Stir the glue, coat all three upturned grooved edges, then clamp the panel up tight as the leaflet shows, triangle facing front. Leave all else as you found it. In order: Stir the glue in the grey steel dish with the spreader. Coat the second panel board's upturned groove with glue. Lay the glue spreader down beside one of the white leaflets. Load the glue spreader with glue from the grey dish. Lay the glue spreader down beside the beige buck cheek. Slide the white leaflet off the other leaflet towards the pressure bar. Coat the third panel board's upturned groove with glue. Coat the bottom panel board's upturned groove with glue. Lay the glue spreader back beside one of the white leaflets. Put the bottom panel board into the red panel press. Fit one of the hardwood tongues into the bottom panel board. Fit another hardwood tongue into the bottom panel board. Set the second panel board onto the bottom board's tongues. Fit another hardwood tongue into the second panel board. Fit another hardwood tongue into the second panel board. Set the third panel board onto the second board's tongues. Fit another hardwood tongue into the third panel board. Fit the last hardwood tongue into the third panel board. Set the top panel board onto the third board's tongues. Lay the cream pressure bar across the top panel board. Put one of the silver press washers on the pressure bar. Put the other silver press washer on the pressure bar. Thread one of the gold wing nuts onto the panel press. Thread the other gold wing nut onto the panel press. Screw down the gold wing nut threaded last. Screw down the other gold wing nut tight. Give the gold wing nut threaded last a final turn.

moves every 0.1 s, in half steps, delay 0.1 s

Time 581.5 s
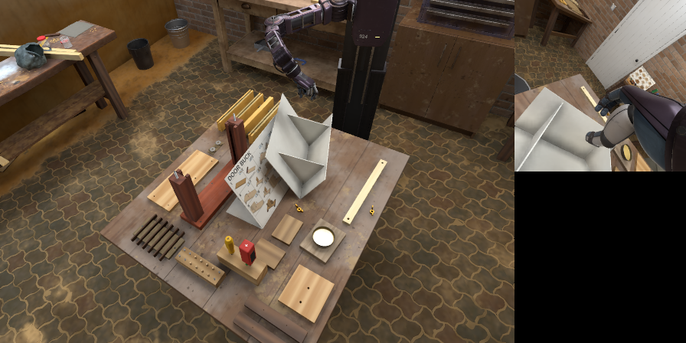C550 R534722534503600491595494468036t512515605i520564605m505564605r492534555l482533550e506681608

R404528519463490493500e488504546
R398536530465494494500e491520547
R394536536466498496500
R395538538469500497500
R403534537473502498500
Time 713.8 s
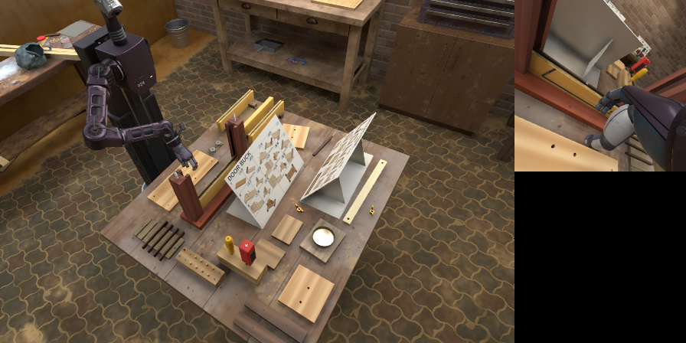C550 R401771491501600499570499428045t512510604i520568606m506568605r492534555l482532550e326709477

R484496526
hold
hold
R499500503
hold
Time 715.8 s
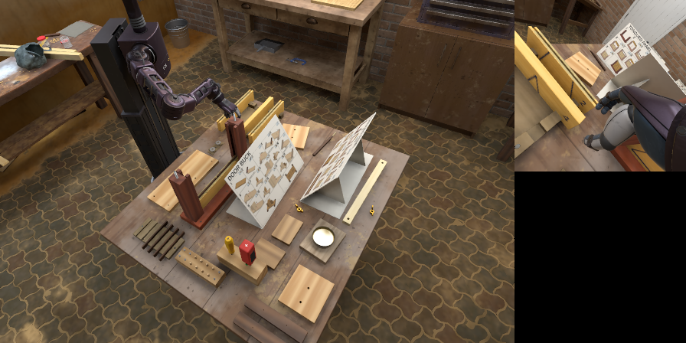C550 R448770565499600500594501465045t512510604i520568606m506568605r492534555l482532550e397708514

hold
hold
hold
hold
hold
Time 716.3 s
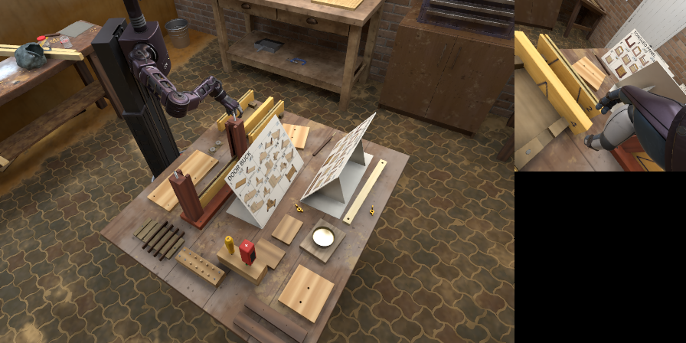C550 R449770569499600500594501467045t512510604i520568606m506568605r492534555l482532550e401708517

hold
hold
R536512516500506500500e535490527
R577524530500514500500e569478559
R602530539500520500500e588470585
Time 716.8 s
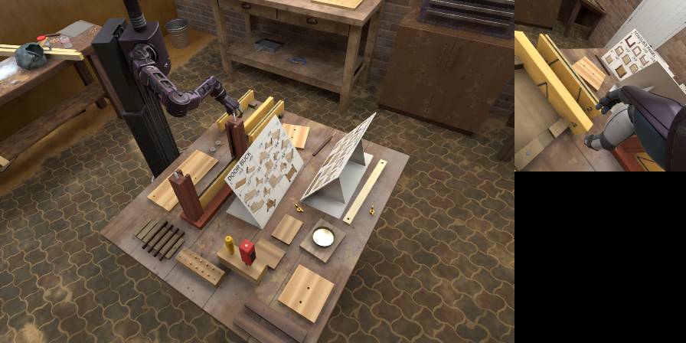C550 R453772570499600500594501465045t512510604i520568606m506568605r492534555l482532550e407706522

R604528540499522498500e580474591
R601526537499520498500e564494591
R599526538499518498500e552516593
R597528538501516497500e542530593
R590528537501514497500e533534592
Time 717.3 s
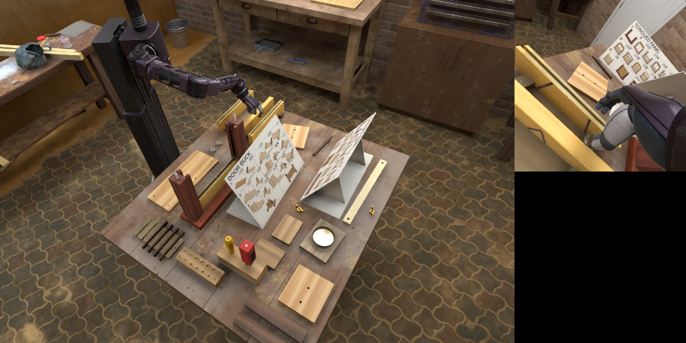C550 R477778579499600500587501451045t512510604i520568606m506568605r492534555l482532550e421704541

R560518526499510498500
hold
hold
hold
hold
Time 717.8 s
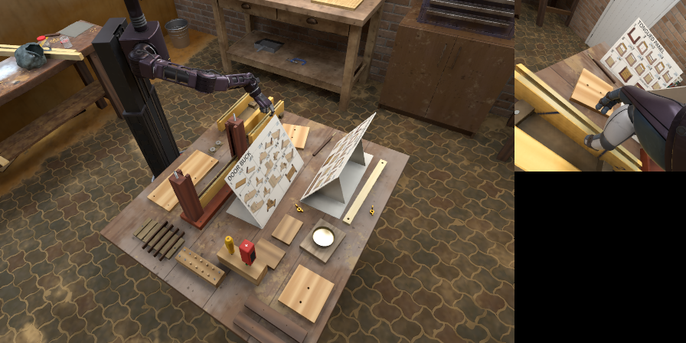C550 R489782584500600500583500445045t512510604i520568606m506568605r492534555l482532550e425709554

hold
hold
R500500504
hold
hold
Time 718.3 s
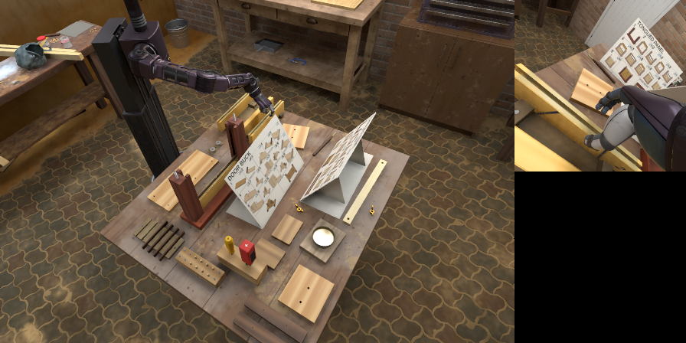C550 R489782584500600500583500445045t512510604i520568606m506568605r492534555l482532550e425709554

hold
R498514501
R498530501
R498542501
R499540503
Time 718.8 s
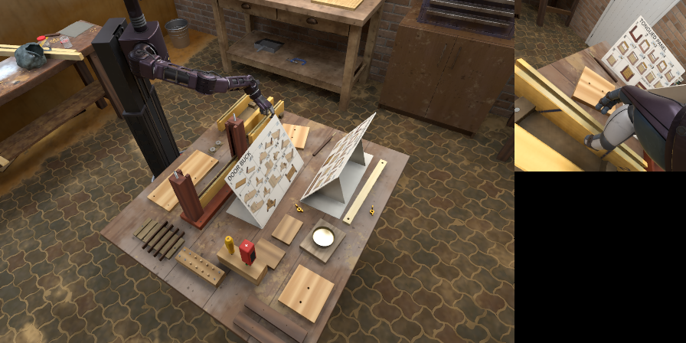C550 R489788584499600500583500445045t512510604i520568606m506568605r492534555l482532550e425713556

R499540503
R499536503
R498524501
hold
hold
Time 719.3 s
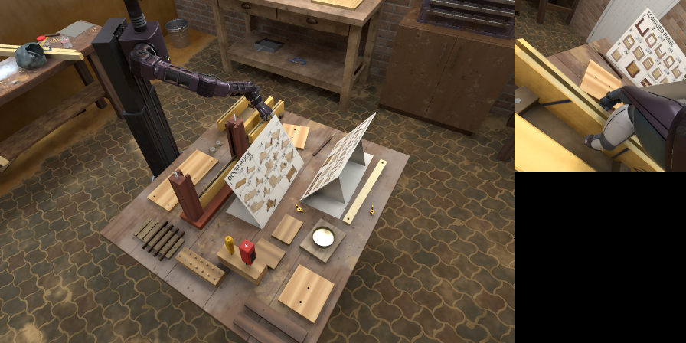C550 R490795584499600500583500445045t512510604i520568606m506568605r492534555l482532550e424718559

hold
hold
hold
R498496501
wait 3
Rt500507500i500494500m500494500
Rt500513500i500488500m500488500
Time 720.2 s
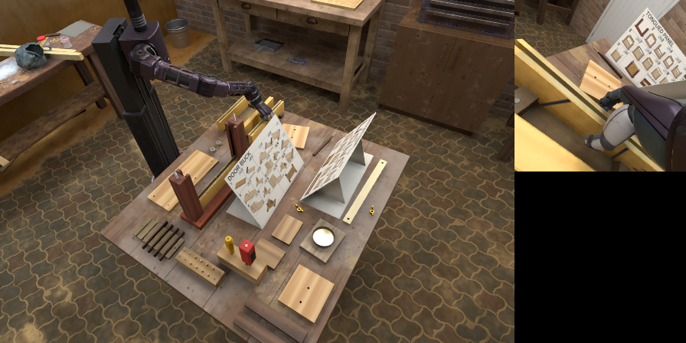C550 R490795584500600500583500445045t512510604i520568606m506568605r492534555l482532550e424717558

Ri500488500m500488500
Rt500511500i500491500m500489500
Rt500503500i500494500m500495500
Rt501503499i499496499m499498499
Rt502515495i498491497m499494497r500500498l500501498
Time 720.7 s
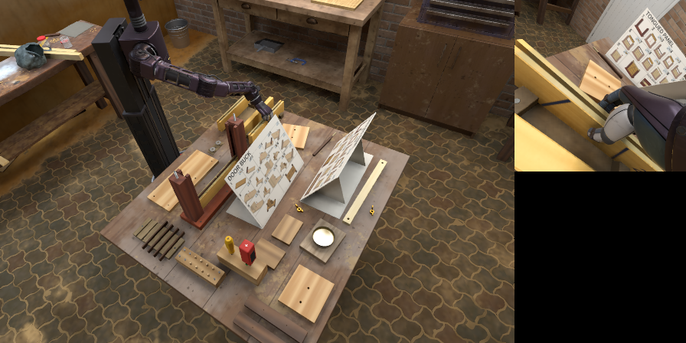C550 R490794584500600500583500445022t512521605i521556606m506556606r492534555l482532550e424717558

Rt503526490i498487495m499489495l501500498
Rt503528488i498485494m500488494r500500497l501500498
Rt503528488i498484494m500486494l501500498
Rt503528489r500500498
Rr500500498l500500498
Rr500500498l500500498
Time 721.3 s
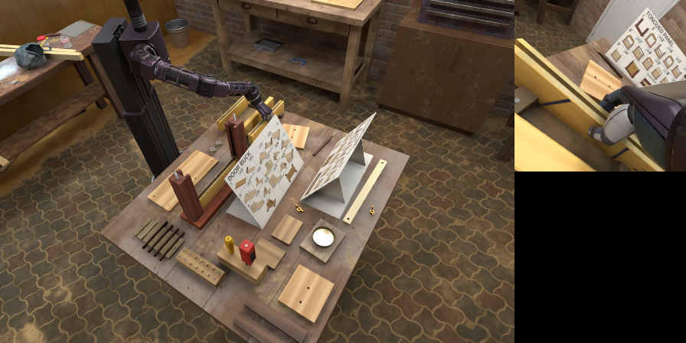C550 R489795584500600500583500445019t513523604i521555605m506555605r492534552l483533547e424718558

hold
Rr500500498l502498502
hold
hold
Rl501499502
Rl501499502
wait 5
R499476503
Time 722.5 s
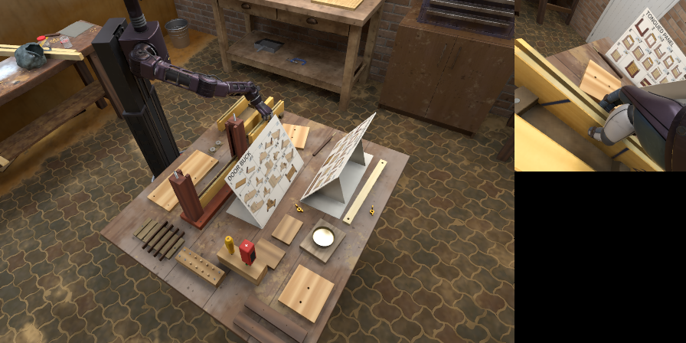C550 R489795584500600500583500445019t513523604i521555605m507555605r492533550l484530549e424718558

R499454503e503466480
R498438501e506456476
R494434500e506456476
R486424503500496500500e503452469
R476410505500494500500e495444457
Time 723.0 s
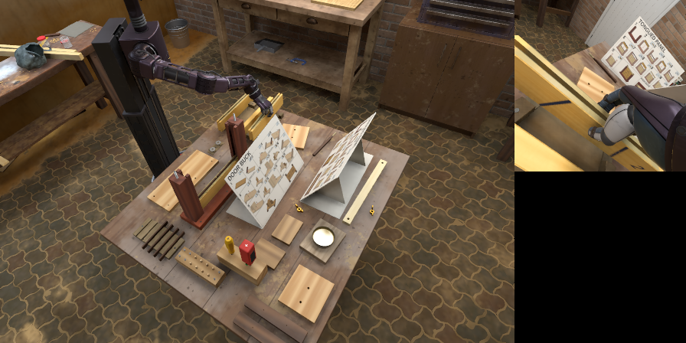C550 R489783584500600500583500445019t512523604i521554605m507555605r492533549l484530549e425710554

R467398509502490499500e495426455
R461394511501488502500e497400467
R459390510501486502500e490392470
R457390511499484503500e483392474
R457392511499482503500e477404475
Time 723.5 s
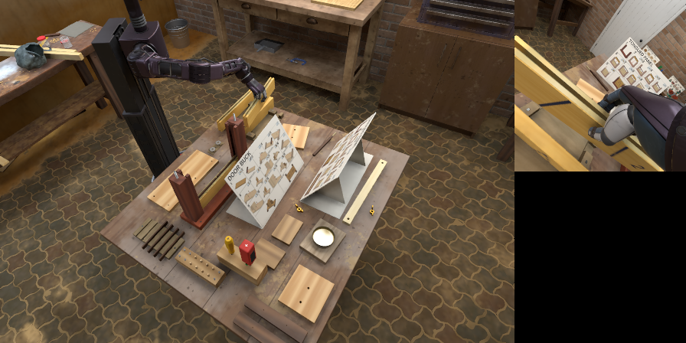C550 R481758585500600501588500453019t512523604i521554605m507555605r492533549l484530549e424690545

R457392511499480503500e472416474
R457390511501478502500e464414476
R457390511501478504500e459412480
R457388511501478504500e456420481
R461396511499480503500e459438480
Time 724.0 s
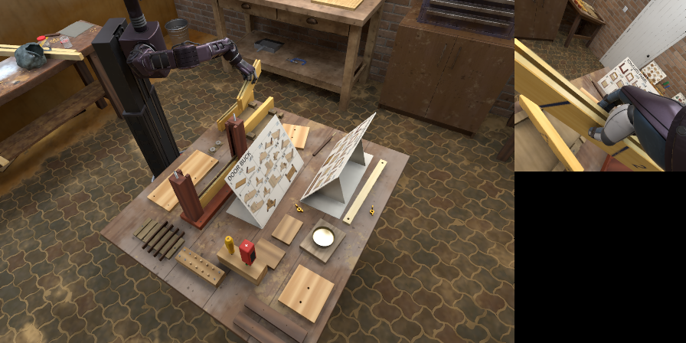C550 R469729588498600501596502472019t512523604i521554605m507555605r492533549l484530549e414664538

R473432509e473464487
R489470504
R497494503501498502500
hold
hold
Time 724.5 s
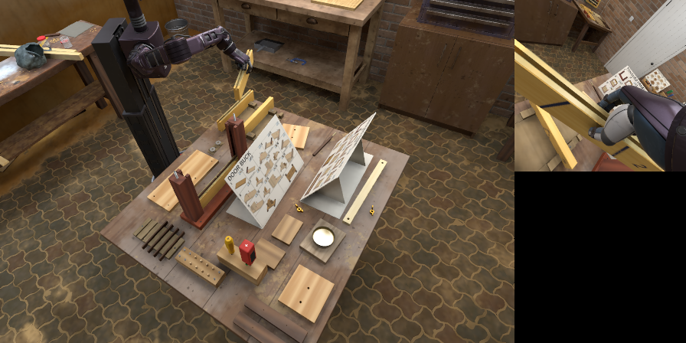C550 R466721588498600500597502477019t512523604i521554605m507555605r492533549l484530549e411660536

B496499496
B486495484
B471490468
R488492498 B458486454
B449483445
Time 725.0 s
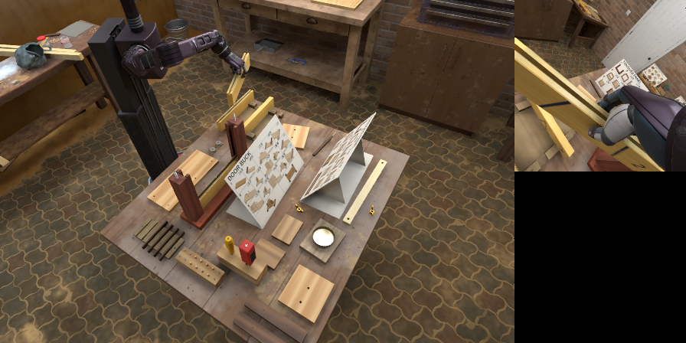C550 R453721575497600501595503469019t512523604i521554605m507555605r492533549l484530549e392660527

B447483443
B451484447
B461487457
B475492472
B490496487
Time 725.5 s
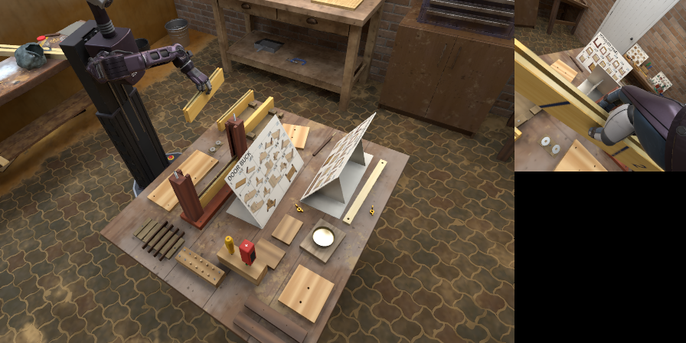C550 R420720552498600501589502454019t512523604i521554605m507555605r492533549l484530549e357660515

B504492488
B515480475
B522467459
B527458447
B529453442
